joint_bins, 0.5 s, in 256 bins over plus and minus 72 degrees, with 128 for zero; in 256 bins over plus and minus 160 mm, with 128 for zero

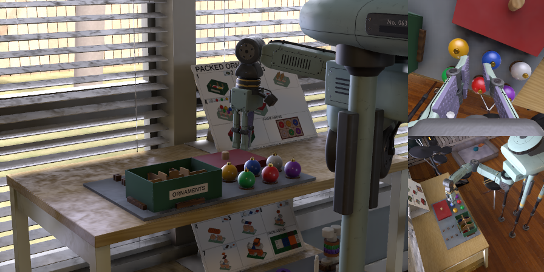R joints 62 99 -79 95 100 -96 14, 748 -113 111, 6 4 -100, 36 -93 -1, 22. Torso joints 607. Base. Camera -664 948 558, 81 -54 -24, -55 -83 0

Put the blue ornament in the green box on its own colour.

126 126 124 119 126 125 115 47 128 128 128 128
